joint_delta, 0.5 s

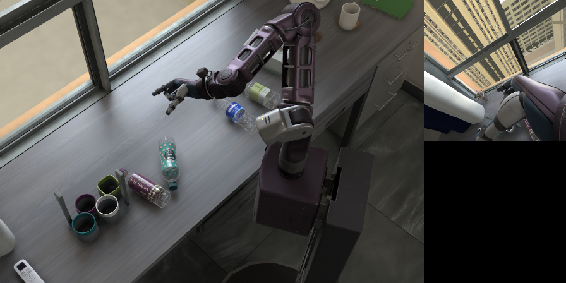R joints -8 132 42 142 -112 52 0, 428 -105 600, 61 71 -36, 66 -70 -26, 61, tips 13 -11 103, 13 89 104, 5 37 63, -8 34 56, -18 32 50. Torso joints 790. Base. Camera 24 764 1747, 17 -56 -81, -96 -29 0

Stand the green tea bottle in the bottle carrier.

R501502502501501501502499t500500500i500500500m500500500r500499500l500500500 B543450621
